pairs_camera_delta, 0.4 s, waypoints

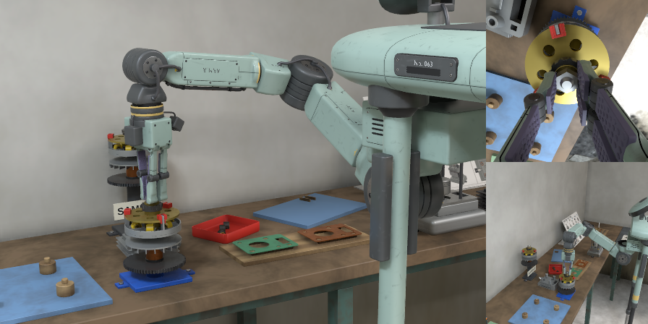R -181 58 1592, 2 98 22, 72 13 -68, 21. Base. Camera 1377, -3 -98 -21

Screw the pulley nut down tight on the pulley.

position x=+0 y=+0 z=+0 rotation rx=-0.3 ry=+0.4 rz=+0.0 grip=+12 | base forward=-1 left=+0 turn_left=+0.0
